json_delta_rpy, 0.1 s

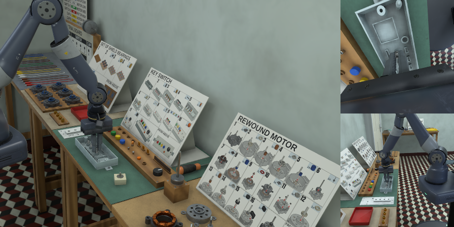R 377 -214 35, 0 1 -100, -96 26 0, 9. Base. Camera -453 -1259 747, 71 59 -38, 66 -75 8

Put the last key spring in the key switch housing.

{"arm": {"position": {"x": 0.2, "y": 0.1, "z": -1.7}, "grip": 0.06}}
